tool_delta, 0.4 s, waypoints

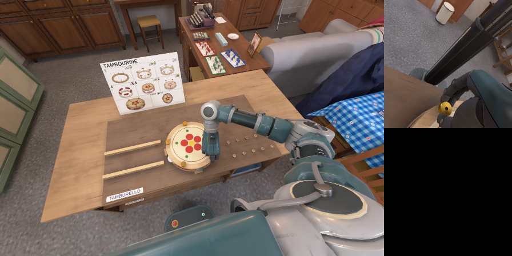R 95 634 259, 0 100 0, 3 0 -100, 17, tips 15 31 124, 23 62 125, 6 64 125, -10 43 56, -22 42 51. Base. Camera 723, 0 84 54, 100 0 0

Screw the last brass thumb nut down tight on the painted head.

R500500508500500500485t501511497i499496499m500494498r500500500l500500500 B500500500
